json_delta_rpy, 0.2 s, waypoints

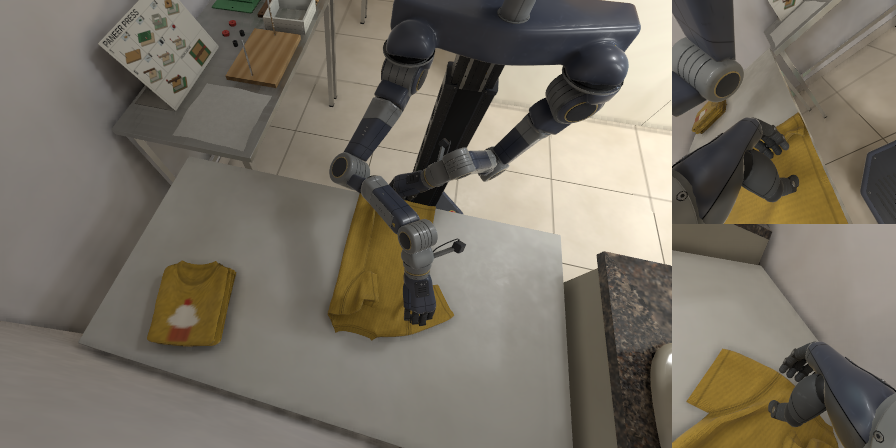R 606 -41 98, -1 -1 -100, 91 41 -1, 44, tips 15 17 124, 21 76 125, 4 76 125, -13 77 122, -28 79 109. L 269 -137 83, 0 0 -100, -9 100 0, 40, tips 15 -19 124, 21 -74 125, 4 -74 125, -12 -75 121, -28 -77 109. Base. Camera 825 -191 943, -42 -13 -90, -25 97 -3

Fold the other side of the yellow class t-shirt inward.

{"right": {"position": {"x": -2.9, "y": 26.5, "z": -8.7}, "rotation": {"roll": -0.1, "pitch": 0.3, "yaw": 2.0}, "thumb": {"thumb_x": 0.1, "thumb_y": -0.2, "thumb_z": 0.0}, "index": {"index_x": 0.0, "index_y": 0.1, "index_z": 0.0}, "middle": {"middle_x": 0.0, "middle_y": 0.1, "middle_z": 0.0}, "ring": {"ring_x": 0.0, "ring_y": 0.1, "ring_z": 0.0}, "little": {"little_x": 0.1, "little_y": 0.2, "little_z": 0.0}}, "left": {"position": {"x": 0.7, "y": 32.2, "z": -1.7}, "rotation": {"roll": 0.3, "pitch": 0.1, "yaw": 0.0}, "grip": 0.41, "thumb": {"thumb_x": 0.1, "thumb_y": 0.2, "thumb_z": 0.0}, "index": {"index_x": 0.0, "index_y": -0.1, "index_z": 0.0}, "middle": {"middle_x": 0.0, "middle_y": -0.3, "middle_z": -0.1}, "little": {"little_x": -0.1, "little_y": 0.0, "little_z": 0.0}}, "base": {"forward": -0.2, "left": 0.0, "turn_left": 0.0}}
